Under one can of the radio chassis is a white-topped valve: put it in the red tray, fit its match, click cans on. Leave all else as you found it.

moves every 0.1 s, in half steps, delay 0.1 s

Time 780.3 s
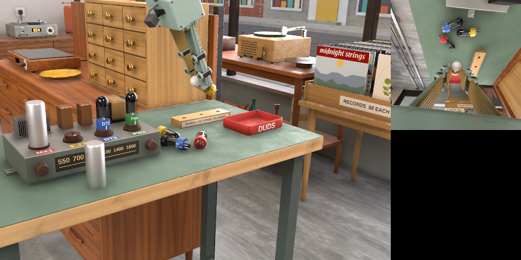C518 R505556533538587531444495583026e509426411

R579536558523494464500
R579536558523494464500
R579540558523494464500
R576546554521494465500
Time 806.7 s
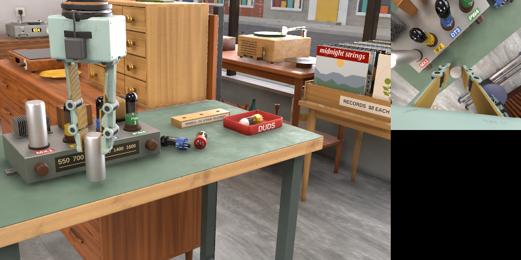C518 R447567455499600501597501478038e493401383

R490404513497490500500
R486402521497490500500
R478410533499490498500
R469418545499490498500
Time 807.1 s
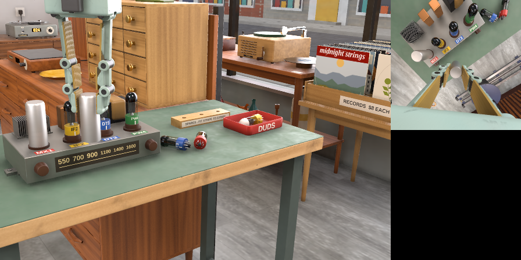C518 R444546459499600500599501485038e496394378

R456434560500488500500
R449450571500488500500
R450468572501490502500
R454480567501492502500
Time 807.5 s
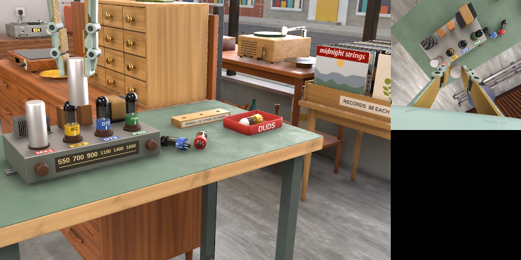C518 R434534473500600499600499493038e492402383

R467494549
R478508530504498502500
R490510513
hold
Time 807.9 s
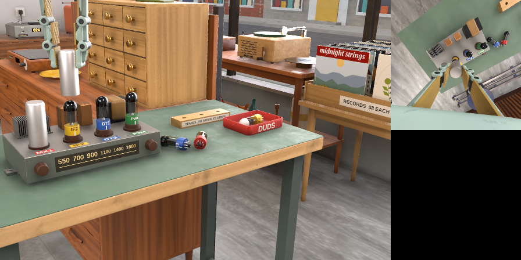C518 R429534480500600500600500495038e489408388

hold
hold
hold
hold
R500522500
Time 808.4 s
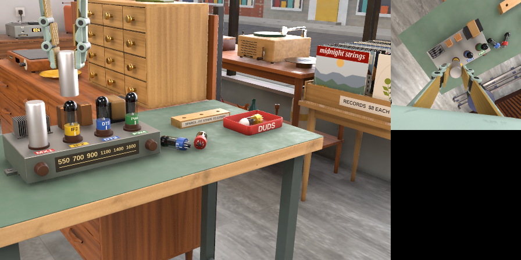C518 R429534480500600501600501495038e490408387

R500546500
R498566501
R500568500
R500558500
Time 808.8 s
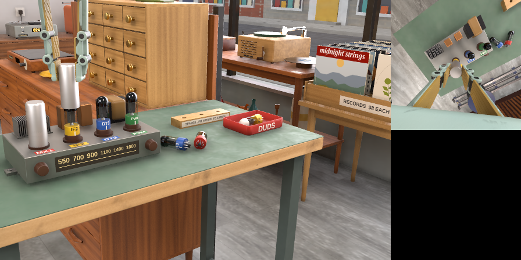C518 R429546480500600500600500495038e487413390

R500544500
R500528500
R500524500
R500516500
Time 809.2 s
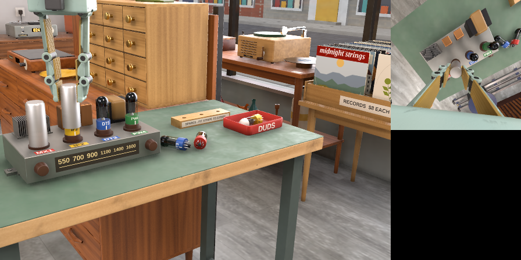C518 R429553481500600501600500495038e486415392

hold
hold
hold
R500502500
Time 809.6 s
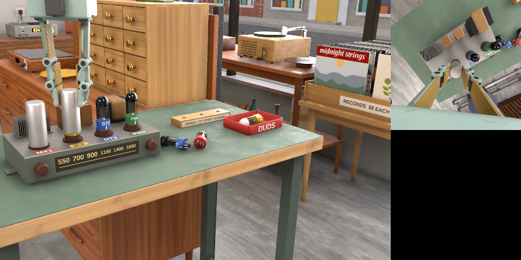C518 R429555481500600501600500495038e486416392

R500504500
R500508500
R500510500
R500512500
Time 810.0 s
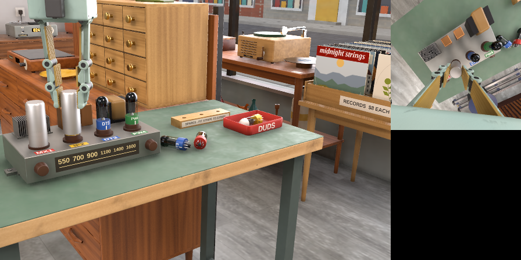C518 R429556481500600501600500495038e486416393

R500514500
R500516500
R500516500
R500514500
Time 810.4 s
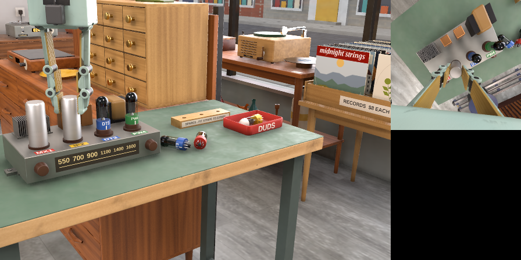C518 R429559481500600501600500495038e486418393

R500518500
R500522500
R500524500
R500526500
R500526500
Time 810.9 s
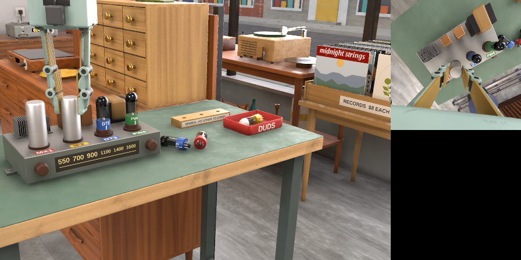C518 R429559481499600501600501495038e485418394

hold
hold
R500514500
R500502500
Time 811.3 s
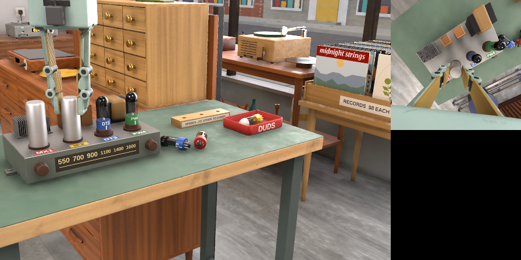C518 R429559481499600501600501495038e486418393

R500498500
R500496500
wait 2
R500498500
R500500500499500498514
hold
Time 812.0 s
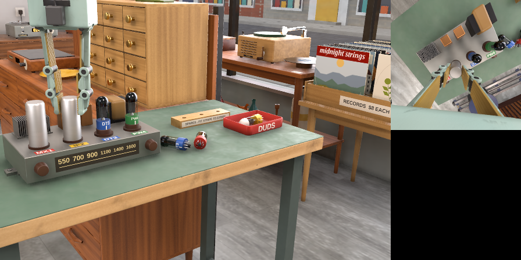C518 R429559481499600501600501495038e486418393

hold
hold
R500502500
hold
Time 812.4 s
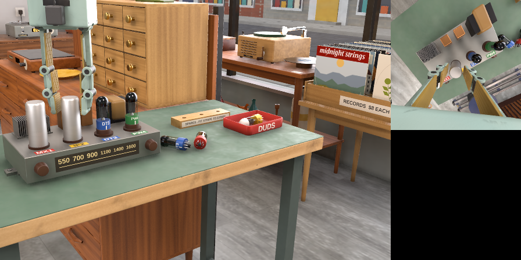C518 R429559481500600500600500495052e485418393

hold
hold
R500478500
R500450500500500500518
R500418500
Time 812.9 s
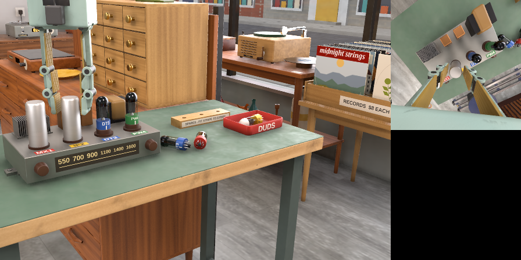C518 R429554481500600500600500495052e486416392

R500404500
R500398500
R500402500
R498426501
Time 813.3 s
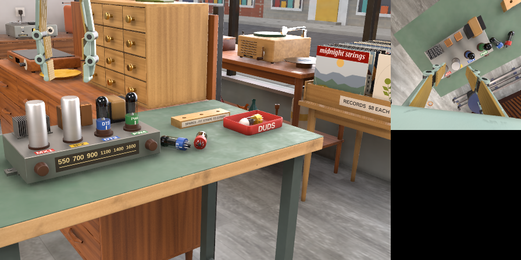C518 R429535481500600501600500495070e490407387

R500452500
R500478500
R500494500
hold
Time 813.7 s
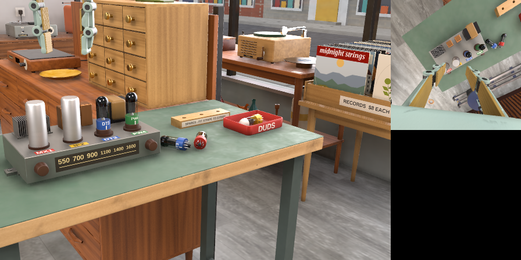C518 R429526481500600500600500495070e490406386

hold
hold
hold
hold
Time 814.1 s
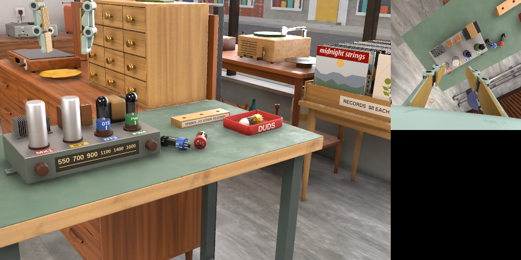C518 R429526481500600500600500495070e490406386

hold
hold
hold
hold
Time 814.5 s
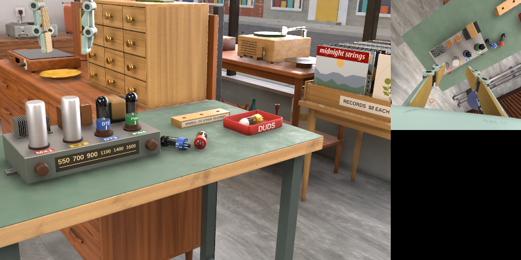C518 R429526481500600500600500495070e490406386

hold
hold
hold
hold
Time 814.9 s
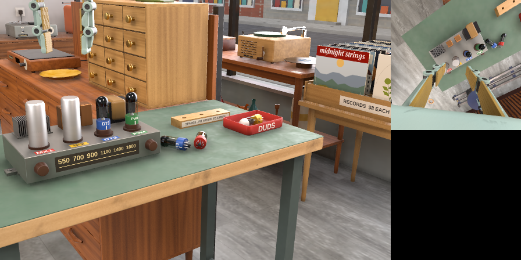C518 R429526481500600500600500495070e490406386

done
